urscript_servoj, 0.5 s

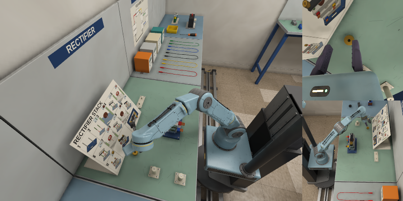R joints -17 40 37 68 -78 98 -113, 594 300 964, 32 -28 -91, -65 -76 0, 46. Torso joints 359. Base. Camera 414 634 1684, 18 -66 -73, -97 -24 -3
servoj([-0.3031, 0.6908, 0.6487, 1.1937, -1.3674, 1.7118, -1.9666])
rq_move(93)
set_torso([0.359])
set_base([0.000, 0.000, 0.0000])

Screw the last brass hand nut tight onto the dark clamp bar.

servoj([-0.1494, 0.7833, 0.7854, 1.1545, -1.1053, 1.6869, -2.0616])
